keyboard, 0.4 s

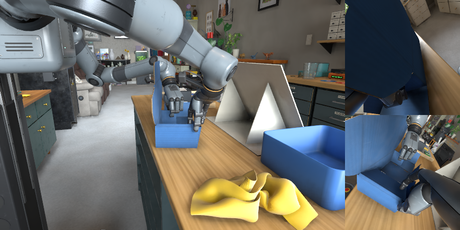R 67 218 653, -17 99 0, -1 -1 100, 13, tips 11 32 124, 27 83 125, 6 41 65, -17 101 121. L -3 253 865, 3 100 -7, -36 7 93, 0, tips 16 -37 108, 24 -50 109, 6 -45 63, -14 -43 56. Base. Camera 1096, 0 27 96, 100 1 0

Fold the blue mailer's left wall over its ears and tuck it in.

R> x3 thumb -1 -5 -1 ring 0 -1 0
